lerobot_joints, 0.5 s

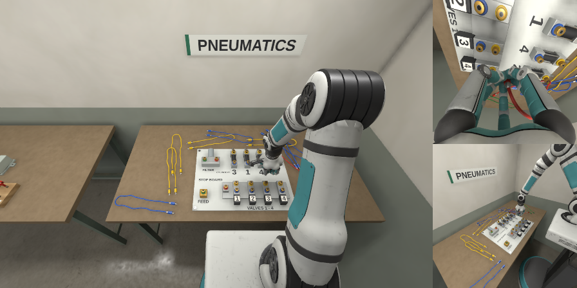R joints 6 30 124 -24 23 57, 499 -83 148, 6 -17 -98, 75 -64 16, 7, tips 0 -6 140, 9 -2 145, 10 10 144, -11 10 143, -9 -3 145. Torso joints 842. Base. Camera 19 187 933, 64 0 -77, 0 -100 0
{"j1.pos": 5.7, "j2.pos": 30.5, "j3.pos": 123.7, "j4.pos": -24.0, "j5.pos": 23.0, "j6.pos": 56.9, "grip.pos": 5, "thumb_x.pos": 0.0, "thumb_y.pos": -5.6, "thumb_z.pos": 140.2, "index_x.pos": 8.6, "index_y.pos": -1.6, "index_z.pos": 144.6, "middle_x.pos": 10.1, "middle_y.pos": 10.3, "middle_z.pos": 144.5, "ring_x.pos": -11.2, "ring_y.pos": 9.7, "ring_z.pos": 142.9, "little_x.pos": -8.9, "little_y.pos": -2.7, "little_z.pos": 144.8, "t1.pos": 841.6, "forward.pos": 0.0, "left.pos": 0.0, "turn_left.pos": 0.0}

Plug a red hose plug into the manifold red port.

{"j1.pos": -13.8, "j2.pos": 28.5, "j3.pos": 129.9, "j4.pos": -47.4, "j5.pos": 23.8, "j6.pos": 111.7, "grip.pos": 9, "thumb_x.pos": 0.0, "thumb_y.pos": 9.3, "thumb_z.pos": 128.4, "index_x.pos": -26.5, "index_y.pos": 6.5, "index_z.pos": 111.6, "middle_x.pos": -12.9, "middle_y.pos": -15.9, "middle_z.pos": 115.4, "ring_x.pos": 12.7, "ring_y.pos": -9.4, "ring_z.pos": 119.9, "little_x.pos": 26.1, "little_y.pos": 4.3, "little_z.pos": 112.8, "t1.pos": 841.6, "forward.pos": 0.0, "left.pos": 0.0, "turn_left.pos": 0.0}
